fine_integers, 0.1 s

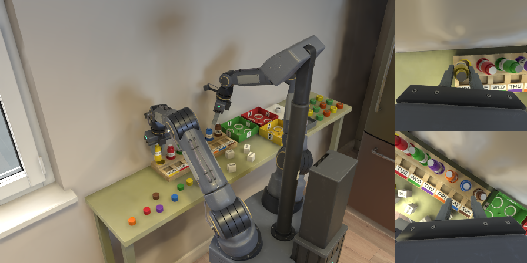R 524 -280 160, 24 13 -96, 49 -87 1, 42. L 608 24 107, 25 -7 -97, -27 -96 0, 32. Camera -460 908 1053, 58 -62 -53, -74 -67 -2
52401,-28030,16033,-29494,-7693,-4162,4156,60805,2351,10661,30536,-4184,4006,3164

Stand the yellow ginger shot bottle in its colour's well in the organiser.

51171,-28107,16349,-29544,-7702,-3859,4156,60447,1189,9692,30510,-4172,4017,2856
